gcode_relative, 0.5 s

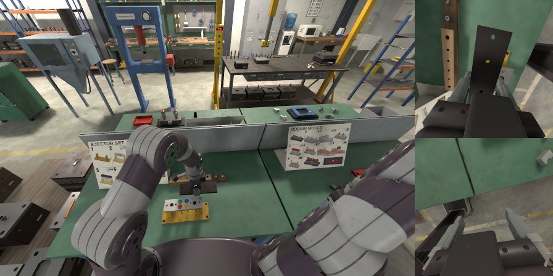R 239 -500 258, 0 0 -100, 0 -100 0, 94. L 387 43 173, 1 -1 -100, -100 -6 -1, 56. Base. Camera 25 -4 860, 72 -1 -69, -2 -100 0

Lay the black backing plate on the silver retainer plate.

T1 G91 G1 X0.0 Y0.4 Z0.1
T2 G91 G1 X-0.3 Y73.1 Z-5.1 A0.2 B0.2 C0.6 S45.6
